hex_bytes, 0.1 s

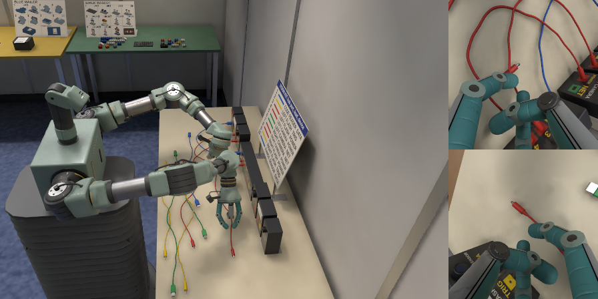R 64 1045 909, 8 82 -57, -12 58 81, 24, tips 0 29 102, 13 8 146, -14 8 147. L 3 1043 1340, -9 82 57, -12 -58 81, 24, tips 0 -28 103, 14 -8 146, -14 -8 147. Base. Camera 1127, 2 60 80, 100 -4 0

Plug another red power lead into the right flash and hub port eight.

800800800800800800D4F800800800800800800800800800800800800800800800D498008008008008008008008008008007987FF
